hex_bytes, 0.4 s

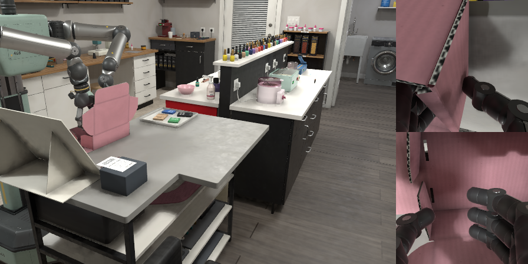R -466 484 1352, 9 99 9, 47 -12 87, 35, tips 0 -39 146, 23 14 144, 0 13 144, -23 14 144. L -384 552 1513, 31 84 -44, 61 18 77, 3, tips 0 8 141, 23 -14 145, 0 -13 146, -23 -13 147. Base. Camera 588, 0 36 93, 100 -1 0

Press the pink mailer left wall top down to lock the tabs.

71FB097BD5C17528538418008178018008008008008008008008008008007F67FF800800800FF8800800800800800800800800800800800800800800800
